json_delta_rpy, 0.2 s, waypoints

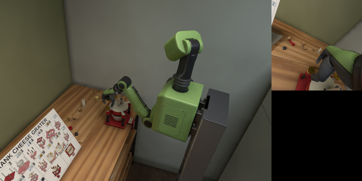R 499 -170 1038, 1 4 -100, 99 -12 0, 26, tips 15 18 124, 15 75 125, 6 44 74, -10 40 66. Base. Camera -23 720 1849, 29 -78 -56, -91 -41 9

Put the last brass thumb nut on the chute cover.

{"arm": {"position": {"x": 15.4, "y": -11.3, "z": -5.1}, "rotation": {"roll": 0.3, "pitch": 0.4, "yaw": -3.0}, "grip": 0.30, "thumb": {"thumb_x": 0.0, "thumb_y": -2.0, "thumb_z": 0.0}, "index": {"index_x": 0.0, "index_y": 2.0, "index_z": 0.0}, "middle": {"middle_x": -0.1, "middle_y": 0.0, "middle_z": 0.2}, "ring": {"ring_x": 0.0, "ring_y": 0.0, "ring_z": 0.1}}}
